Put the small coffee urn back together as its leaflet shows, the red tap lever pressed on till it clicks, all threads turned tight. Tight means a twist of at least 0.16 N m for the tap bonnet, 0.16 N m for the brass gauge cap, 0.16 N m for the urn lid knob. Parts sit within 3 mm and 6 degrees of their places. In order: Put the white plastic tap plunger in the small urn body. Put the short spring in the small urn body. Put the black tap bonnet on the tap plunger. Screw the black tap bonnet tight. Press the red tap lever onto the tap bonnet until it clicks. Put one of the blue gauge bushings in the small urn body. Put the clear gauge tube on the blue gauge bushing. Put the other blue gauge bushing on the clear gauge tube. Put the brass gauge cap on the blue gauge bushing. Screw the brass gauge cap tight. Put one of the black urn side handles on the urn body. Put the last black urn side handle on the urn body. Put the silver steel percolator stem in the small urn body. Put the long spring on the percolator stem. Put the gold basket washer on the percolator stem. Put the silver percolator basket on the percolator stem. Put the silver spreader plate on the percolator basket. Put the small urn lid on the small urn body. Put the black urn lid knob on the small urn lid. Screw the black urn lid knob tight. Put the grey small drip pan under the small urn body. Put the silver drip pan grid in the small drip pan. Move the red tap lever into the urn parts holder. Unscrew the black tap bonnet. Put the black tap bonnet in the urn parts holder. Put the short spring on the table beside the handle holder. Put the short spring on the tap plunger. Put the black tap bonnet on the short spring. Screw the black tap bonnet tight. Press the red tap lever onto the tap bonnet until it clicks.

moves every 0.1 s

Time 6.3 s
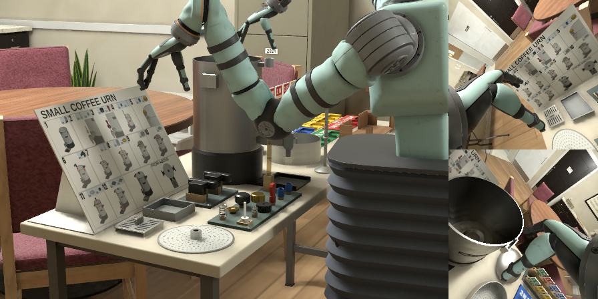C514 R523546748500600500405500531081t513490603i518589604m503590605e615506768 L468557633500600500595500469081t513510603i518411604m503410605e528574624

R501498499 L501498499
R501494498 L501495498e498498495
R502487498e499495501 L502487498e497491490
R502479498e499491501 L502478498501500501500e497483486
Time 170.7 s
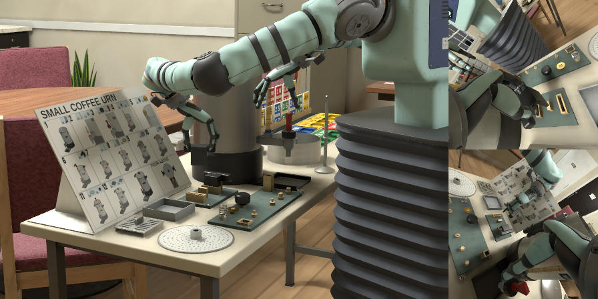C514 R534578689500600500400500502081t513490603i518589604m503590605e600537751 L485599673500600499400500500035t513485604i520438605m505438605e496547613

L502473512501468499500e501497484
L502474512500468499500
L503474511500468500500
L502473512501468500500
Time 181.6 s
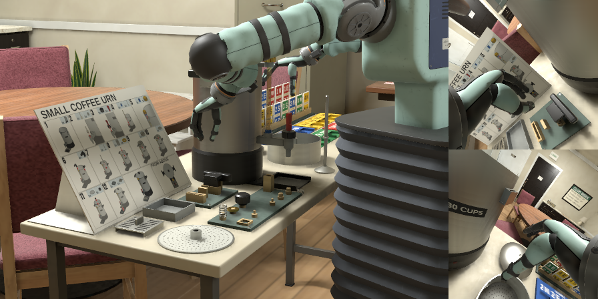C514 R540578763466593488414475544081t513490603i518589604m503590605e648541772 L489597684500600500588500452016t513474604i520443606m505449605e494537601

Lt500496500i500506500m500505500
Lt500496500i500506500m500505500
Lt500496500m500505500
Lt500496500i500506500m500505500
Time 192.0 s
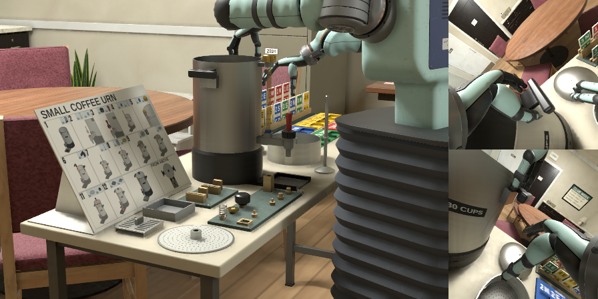C514 R540578763466593488414475544081t513490603i518589604m503590605e648541772 L516555754501600505589501455052t512493604i520429606m505428606e506517673

L506474483499513500500t501495500m500503499
L511480468499524501500t500498500m500502500
L513486460499529501500t500494500i499503500m500503500
L514489458498531501500t500501500i499500500m500499500e479511462
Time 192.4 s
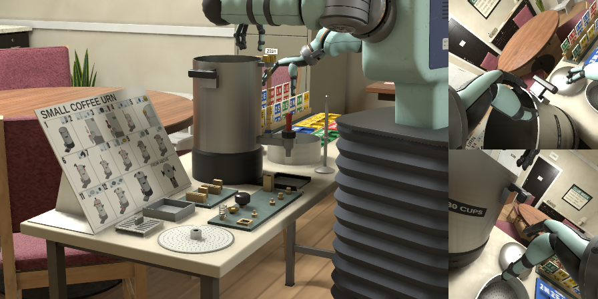C514 R540578763466593488414475544081t513490603i518589604m503590605e648541772 L520546743501600503572502430046t513490605i520431606m505431605e498515662

L515491458498532500500m500499500
L515492459498532500500i500499500
L515493460498532501500
L515494460498531501500
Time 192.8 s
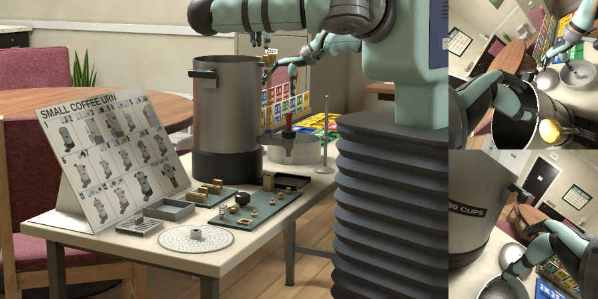C514 R540578763466593488414475544081t513490603i518589604m503590605e648541772 L526542725500600501531501405048t513491605i520431606m505430605e491519645

L513496465499527500500
L510498474499520500500
L506498485499511500500
L503499495499504499500
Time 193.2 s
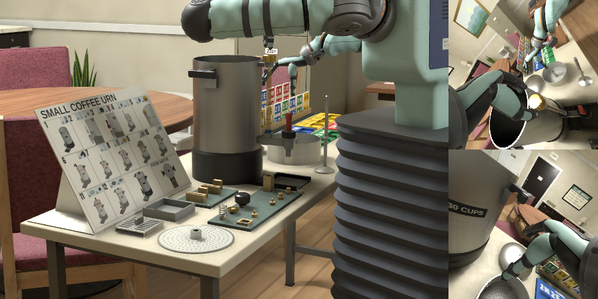C514 R540578763466593488414475544081t513490603i518589604m503590605e648541772 L530541714499600501501501400048t513491605i520431606m505430605e489521634

hold
L501499500
L501500499
L501506500e502510503
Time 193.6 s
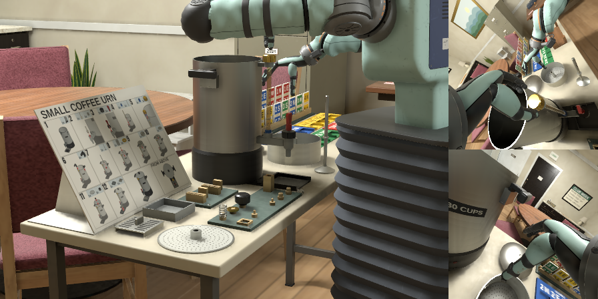C514 R540578763466593488414475544081t513490603i518589604m503590605e648541772 L530542714500600500500500400048t513491605i520431606m505430605e489521634

L501514501
L500516501
L500514500
L501508500
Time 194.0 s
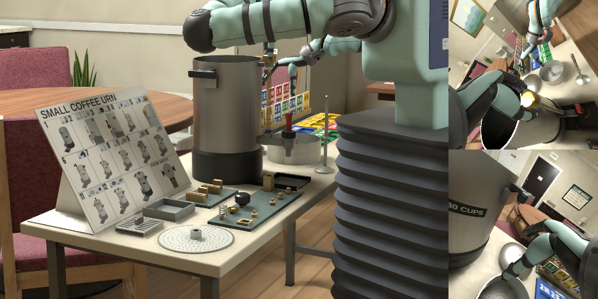C514 R540578763466593488414475544081t513490603i518589604m503590605e648541772 L530549715500600500500500400048t513491605i520431606m505430605e489527633

hold
L501499499
Lt500497500i500502500m500503500
Lt500495500i500504500m500505500
Lt500495500i500505500m500505500
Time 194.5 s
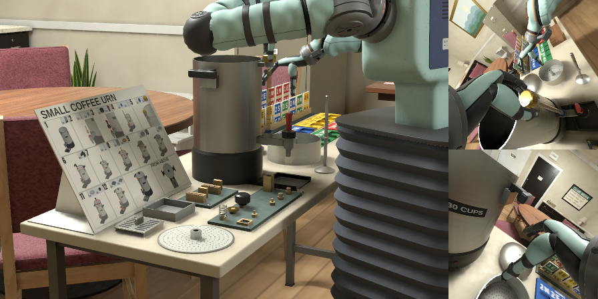C514 R540578763466593488414475544081t513490603i518589604m503590605e648541772 L530550715500600500500500400044t513489605i520432606m505433605e490528633

Lt500495500i500505500m500505500
Lt500496500i500505500m500505500
Lt500496500i500505500m500505500
Lt500496500i500506500m500505500
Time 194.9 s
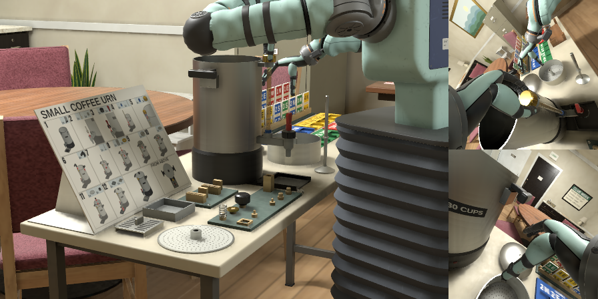C514 R540578763466593488414475544081t513490603i518589604m503590605e648541772 L530550715500600500500500400033t513484605i520439606m505439605e490528633

Lt500501500i500506500m500505500
Lt500501500i500504500m500501500
Lt501489498i500505499m500505498
Lt502476494i499510497m500509496
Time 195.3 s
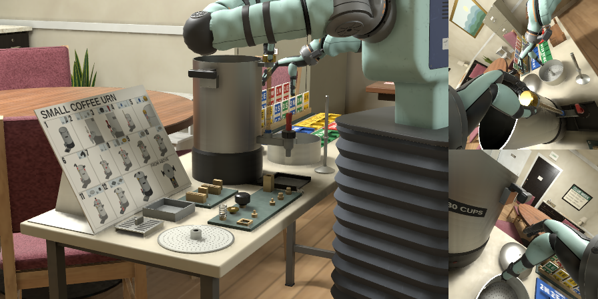C514 R540578763466593488414475544081t513490603i518589604m503590605e648541772 L530549715500600500500500400030t513484605i520442606m505441605e490528633

Lt503469489i498514495m500513494
Lt502474492i498512496m500512496
Lt501480495i499510497m499509497
Lm499509497
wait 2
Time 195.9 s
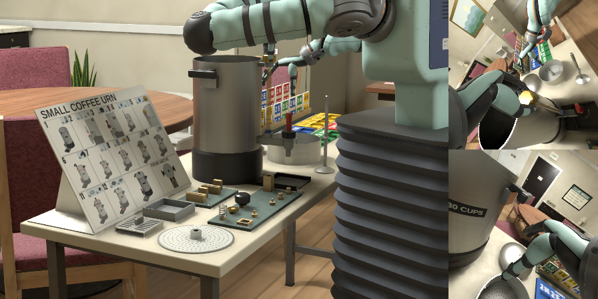C514 R540578763466593488414475544081t513490603i518589604m503590605e648541772 L530550715500600500500500400027t513482605i520442605m505442605e490528633

L501498499500509500500
L501498499500518500500
L501499499500520500500t500479493m500510496
L501499499500519500500t498476492i498513496m500510496
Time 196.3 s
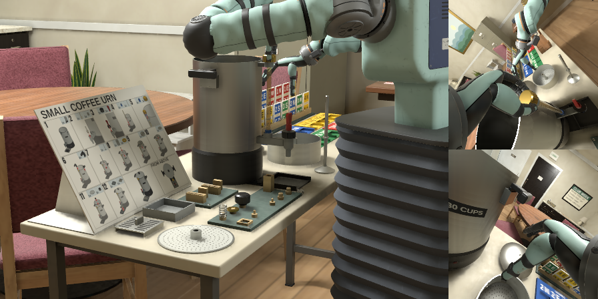C514 R540578763466593488414475544081t513490603i518589604m503590605e648541772 L530550715500600500476500403027t516481604i520441605m504443605e490530632

L502498499500512500500t498473491i498515496m500511496
Lt497473490i498515495m501512495
Lt496473490
Lt495473490
L502498499500501500500t496469487i498518494m501514494
L502498499500504500500t496465484i497520493m501516493
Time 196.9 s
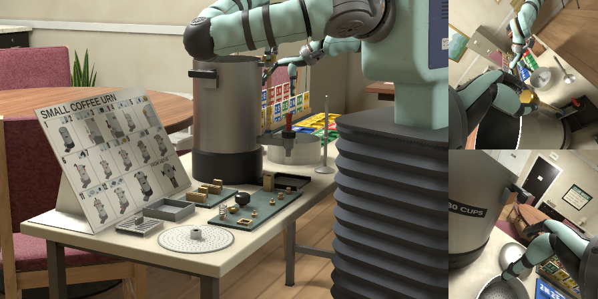C514 R540578763466593488414475544081t513490603i518589604m503590605e648541772 L530550715500600500470500405026t517480604i520442605m504443605e490531632

L503498499500506500500e502506503
L503498499500507500500t496465484
L503498499500507500500
hold
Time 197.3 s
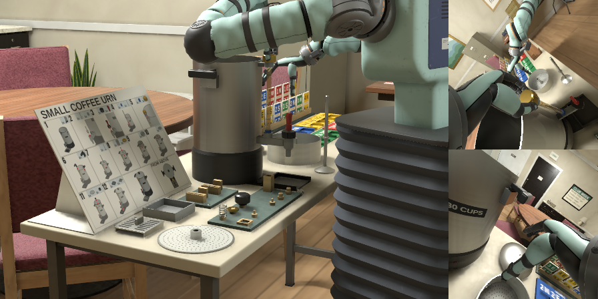C514 R540578763466593488414475544081t513490603i518589604m503590605e648541772 L530550715500600500461500408025t517480604i520441605m504443605e490533633

L503498499500502500500
Lt495465484
hold
L502498499500500500500
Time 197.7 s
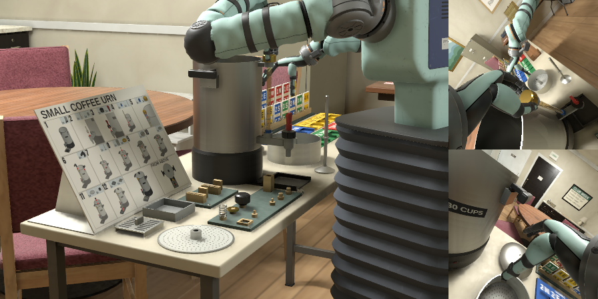C514 R540578763466593488414475544081t513490603i518589604m503590605e648541772 L530550715500600500460500408026t517480604i520441605m504443605e490533633

Lt494465484
hold
hold
L501498499500500500500
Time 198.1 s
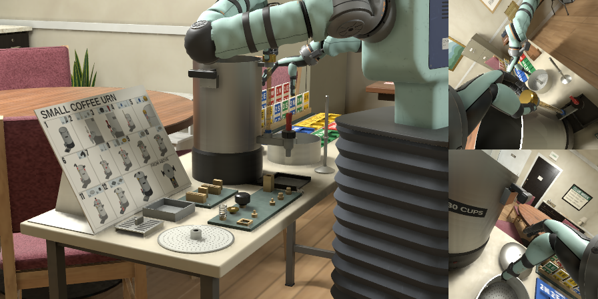C514 R540578763466593488414475544081t513490603i518589604m503590605e648541772 L530550715500600501461501408026t514480604i520441605m504442605e490533632

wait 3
Lt498466485i498520493
Lt497483495i499510498m500508497
Lt500501500i499500500m499500500
Li499499500m500499500
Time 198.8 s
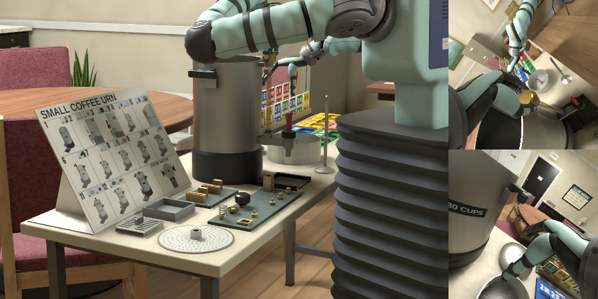C514 R540578763466593488414475544081t513490603i518589604m503590605e648541772 L530549715500600501461501408028t514482604i520440606m504442605e490533632

Lt500501500i499498500m500498500
L501499499t499501500i500498500m501498500
Lt499502500i500497500m500497500
Lt499509500i500492500m501491500
Lt499507500i500494500
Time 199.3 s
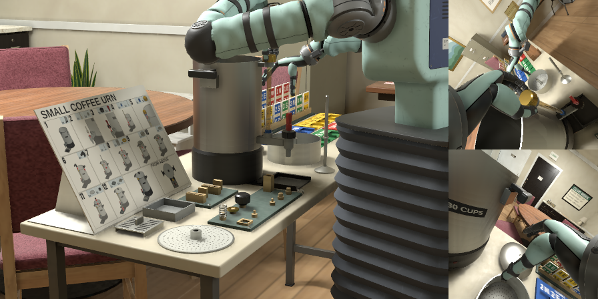C514 R540578763466593488414475544081t513490603i518589604m503590605e648541772 L530550714500600501461500408040t513487605i520434606m504435605e490533632

Lt499504500i500497500m501495500
Lm501499500
hold
Lm500501500
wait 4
Ri501500500m501500500
Ri502500500
Rm502500500
hold
hold
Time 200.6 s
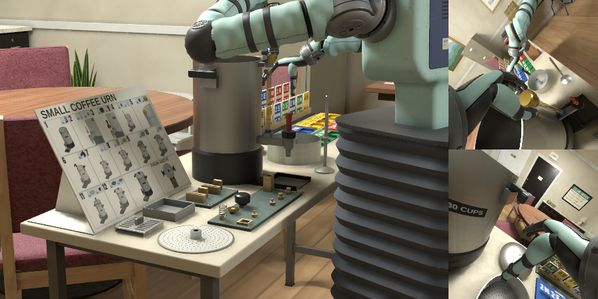C514 R540578763466593488414475544081t513490603i520589604m505590605e648541772 L530550714500600500461500408044t513489605i520432606m505433605e490533632

hold
hold
R511497493502494498500t500503501i500494501m500497500 L502485500500501500500
R521495486504487495500t500508501i500488501m500491500 L499473498501500499500
R525494483505484494500t500511501i500486501m500488500 L484475491506494495500
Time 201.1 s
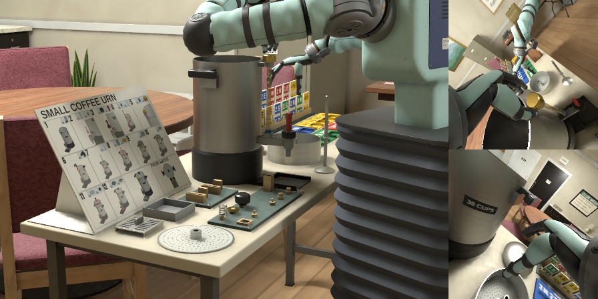C514 R546577759472595488408477532075t513495605i520580606m505584605e651537773 L529543714502600502462503408044t513489605i520432606m505433605e490529633

R526495482506483494500t500512500i500488500m500488500 L467483483512488491500
R526494480506483493500t500511500i500489500m500488500 L456491477516485488500e507525444
R526494479505483493500t500511500i500489500m500488500 L452495475518483486500e514531443
R526495481505483493500t500513500i500489500m500488500 L451497475518483486500e519531448
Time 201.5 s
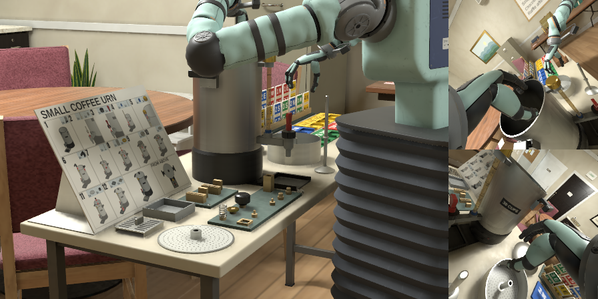C514 R558576751484598491401485506047t513508605i520566606m505569605e657528776 L510539706517594529487531406044t513489605i520433606m505433605e492537610

R527495482505483493500t500512500i500495500m500488500 L454498477516483487500e521529458
R528494482505483493500t500510500i500494500m500495500 L463498482513486490500
R528495483505483493500t500503500m500495500 L474498487510490493500
R525496484505484493500t500503500 L486499493505494496500
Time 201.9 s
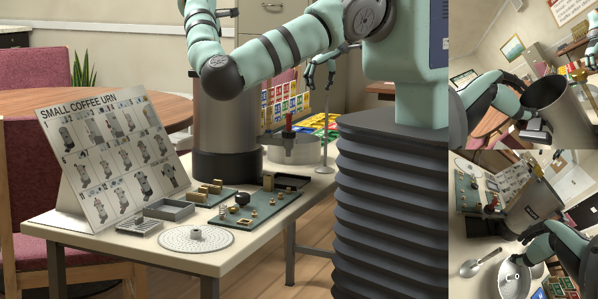C514 R570574743495600497402495480029t513518605i520559606m505560605e661520776 L495538699523584549510548413044t513489605i520433606m505433605e500547596

R521496485504486494500t500508498i500495499m500494499 L496500497
R513497491502492496500t500502500i501500500m500499500
Ri500501500
Ri500502500
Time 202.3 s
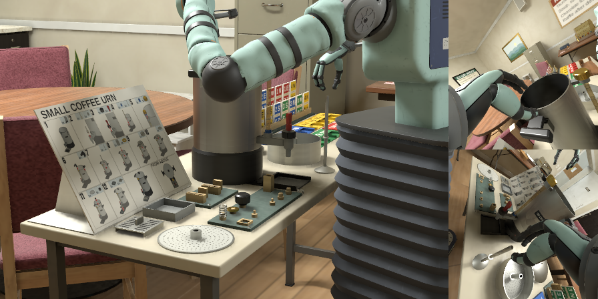C514 R574573740500600500404500471024t513521604i520558605m505558605e662516776 L495538699523584549511548413044t513489605i520433606m505433605e501548595

hold
R501499499t500499500
R499505496
R497512493
R498515494
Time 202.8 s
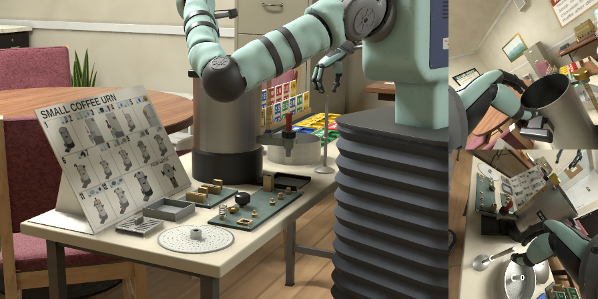C514 R573576739500600500404500471026t513520605i520558605m505558605e661519776 L495538699523584549511548413044t513489605i520433606m505433605e501548595

R500515498501500501500
R502509500
R502502499500500500500
R501499499
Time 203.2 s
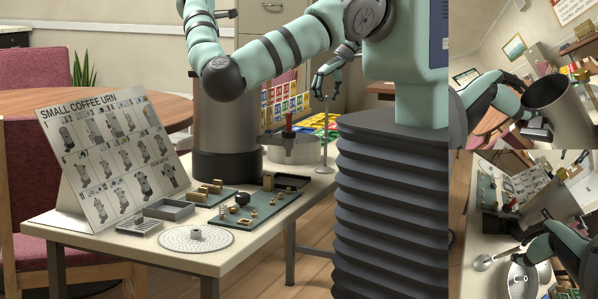C514 R573581739500600500404500471026t513520605i520558605m505558605e660522776 L495538699523584549511548413044t513489605i520433606m505433605e501548595

Rt500503500i500498500m500497500
Rt500506500i500496500m500495500
Ri500496500m500495500
Rt500505500i500495500m500495500
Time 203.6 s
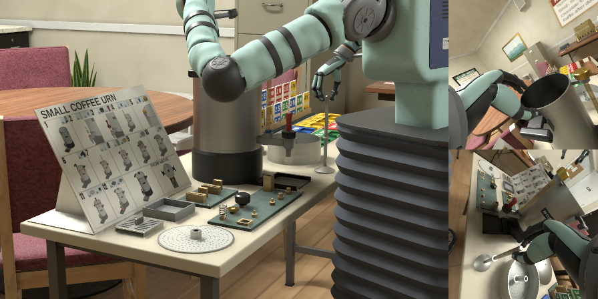C514 R573581739500600500404500471017t513525605i520555605m505554605e660522776 L494538699523584549511548413044t513489605i520433606m505433605e501548595

Rt500505500i500495500m500495500
Rt500505500i500495500m500495500
Rt500505500i500495500m500495500
Rt500505500i500495500m500494500
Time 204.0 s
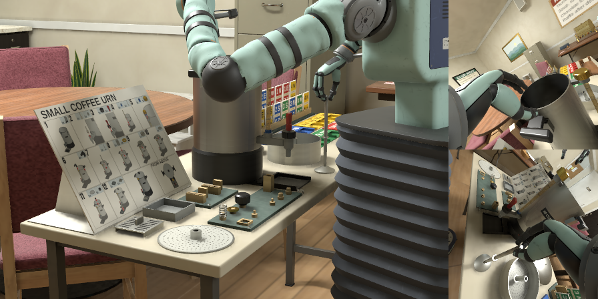C514 R573581739500600500404500471006t513530605i520549605m505548606e660522776 L495538699523584549511548413044t513489605i520433606m505433605e501548595

Rt500505500i500495500m500494500
Rt500500499i500494500m500499500
Rt500505498i499498499m500498498
Rt501509497m500498498
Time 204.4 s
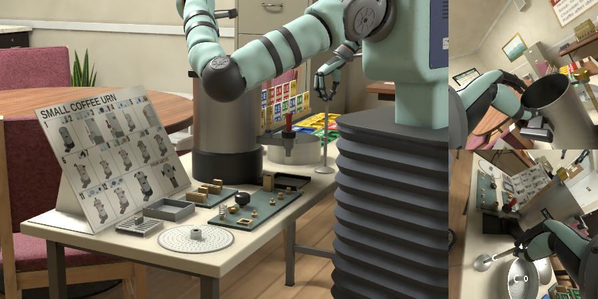C514 R573581739500600500404500471003t513530605i520546606m506546605e660522776 L495538699523584549511548413044t513489605i520433606m505433605e501548595

Rt501508498
Rt501506498
Rt500504499
Ri500497499
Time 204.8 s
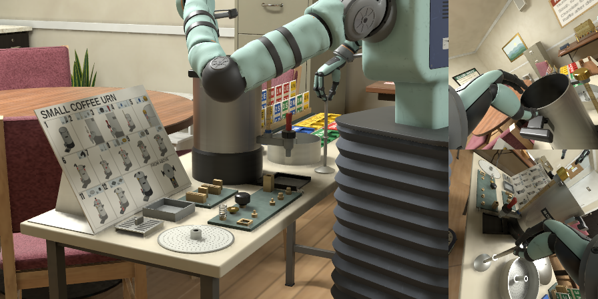C514 R573581739500600500404500471003t513531605i520548606m506546605e660522776 L495538699523584549511548413044t513489605i520433606m505433605e501548595

hold
R501497500
R501490500t500505498
R501481499
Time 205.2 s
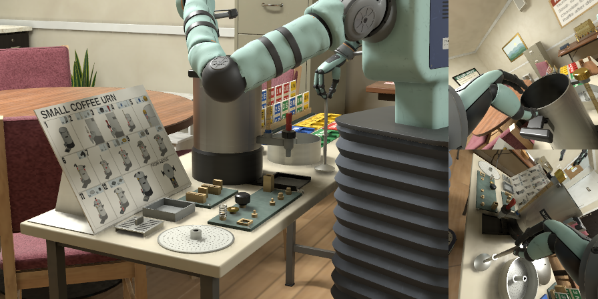C514 R573578739500600500404500471003t513531604i520548605m506546605e660521776 L495538699523584549511548413044t513489605i520433606m505433605e501548595

R501473499
R501468499t500506499i499497499
R501472499
R501480500
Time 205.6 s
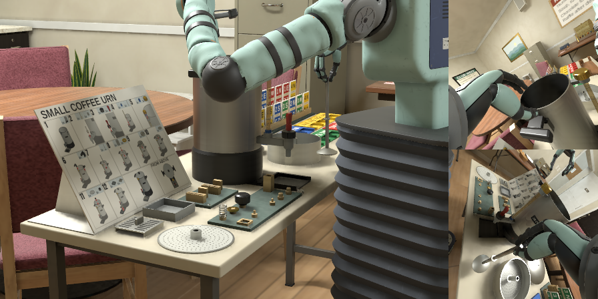C514 R573567739500600500404500471003t513532605i520548605m506546605e661513777 L495538699523584549511548413044t513489605i520433606m505433605e501548595

R501489500t500506498
hold
hold
hold
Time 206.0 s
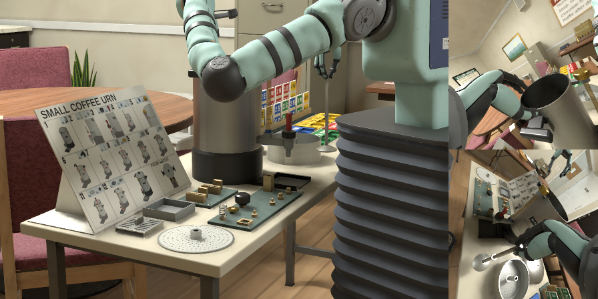C514 R573565739500600500404500471002t513532605i520548605m506546605e661511777 L495538699523584549511548413044t513489605i520433606m505433605e501548595

hold
B500499503
B500495511
B500490523
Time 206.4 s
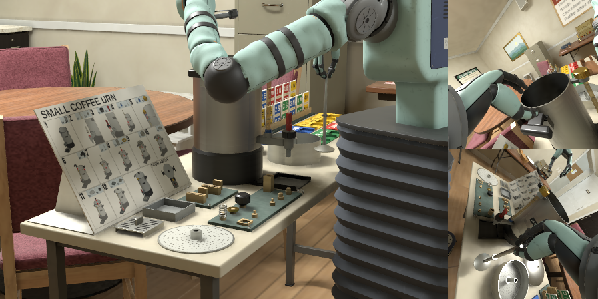C514 R571565738500600500405500468003t513532605i520548605m506546605e660511778 L494538696522584550513548413044t513489605i520433606m505433605e502548594

B500485535
B500480545
B500476554
B501473563
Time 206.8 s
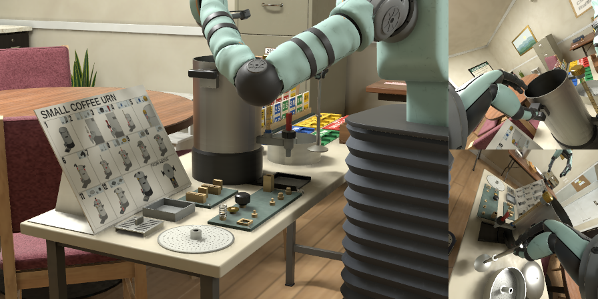C514 R566565738500600500411500455003t513532605i520548605m506546605e649511788 L496538685514584552525548416044t513489605i520433606m505433605e517548585

B501470569
B501468573
B501467575
B501467575
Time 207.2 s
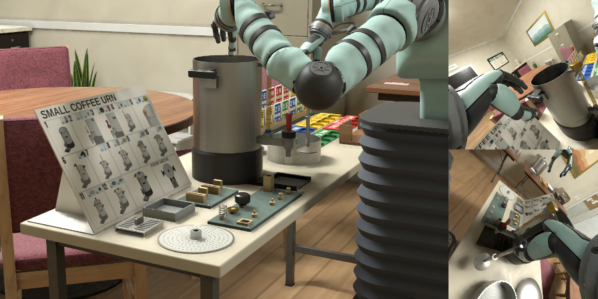C514 R558565735500600500424500436003t513532605i520548605m506546605e628512802 L502538667502584554544548424044t513489605i520433606m505433605e545548575

B501468573
B501470570
B501472564
B501475556
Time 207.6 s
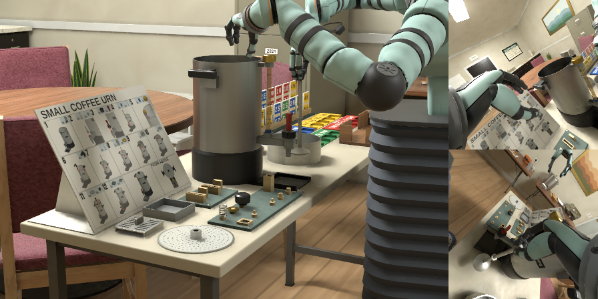C514 R552565731500600500439500421003t513532605i520548605m506546605e605512811 L511538653491584553559548435044t513489605i520433606m505433605e572548572

B500479547
B500484537
R502498498 B500489526
B500494513
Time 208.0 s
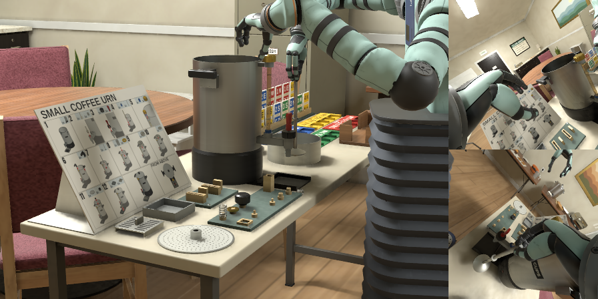C514 R549565728500600500447500415003t513532605i520548605m506546605e592512814 L516538647485584552565548441044t513489605i520433606m505433605e588548572

hold
hold
hold
hold
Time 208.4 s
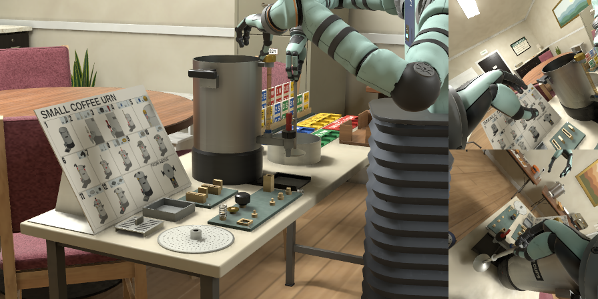C514 R549565728500600500447500415003t513532605i520548605m506546605e591512814 L516538646485584552565548441044t513489605i520433606m505433605e589548572

hold
R500485502500504500500
R498469503500508500500
R496457503500511500500
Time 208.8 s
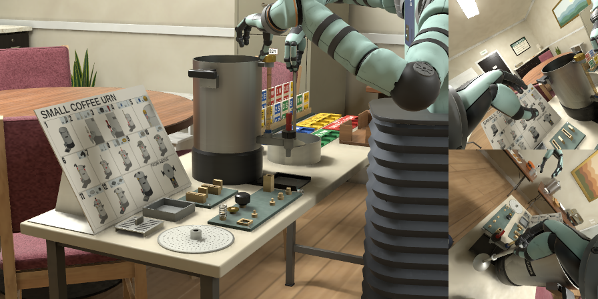C514 R548557729500600500440500420003t513532605i520548605m506546605e592507814 L516538647485584552565548441044t513489605i520433606m505433605e589548572

R495449504500514500500
R494446504500515500500
R494446504500514500500
R494446505500514500500
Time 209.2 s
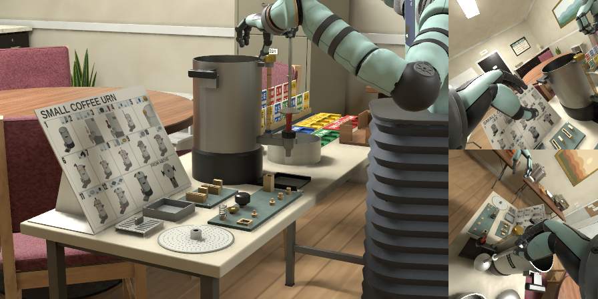C514 R545533730500600500424500435003t513532605i520548605m506546605e594493813 L516538646485584552565548441044t513489605i520433606m505433605e589548572

R495446505500515500500
R494446505500515500500
R493446504500514500500
R491446503500514500500
